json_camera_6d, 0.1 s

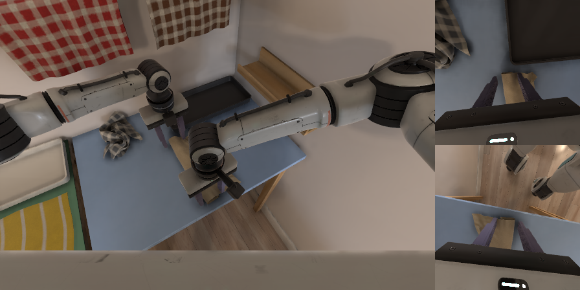R -20 143 559, 0 56 83, -84 44 -30, 60. L -153 -21 670, -1 55 84, 85 -44 30, 57. Base. Head 0 56. Camera 573, 0 -56 -83
{"right": {"position": [-0.020, 0.143, 0.559], "rotation": [0.537, 0.697, -0.475, -0.844, 0.444, -0.301], "gripper": 0.060}, "left": {"position": [-0.153, -0.021, 0.670], "rotation": [-0.534, -0.711, 0.458, 0.845, -0.442, 0.301], "gripper": 0.057}, "base": [0.000, 0.000, 0.000], "head": [0.000, 0.976]}

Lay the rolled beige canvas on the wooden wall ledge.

{"right": {"position": [-0.020, 0.146, 0.564], "rotation": [0.537, 0.697, -0.475, -0.844, 0.444, -0.302], "gripper": 0.060}, "left": {"position": [-0.153, -0.017, 0.675], "rotation": [-0.534, -0.711, 0.457, 0.845, -0.442, 0.301], "gripper": 0.057}, "base": [0.000, 0.000, 0.000], "head": [0.000, 0.976]}
